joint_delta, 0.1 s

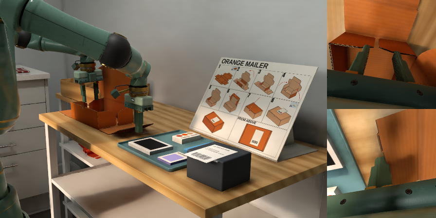R joints 68 30 -86 79 95 -91 75, 507 -180 27, 0 0 -100, -3 100 0, 0. L joints 70 37 -81 90 97 -97 -8, 502 197 78, 5 0 -100, 100 0 5, 45. Torso joints 364. Base. Camera -161 -1230 375, 58 79 -22, 80 -59 0

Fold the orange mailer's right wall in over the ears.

R531491498526533461546501 L492500500495488511492501 B500500500
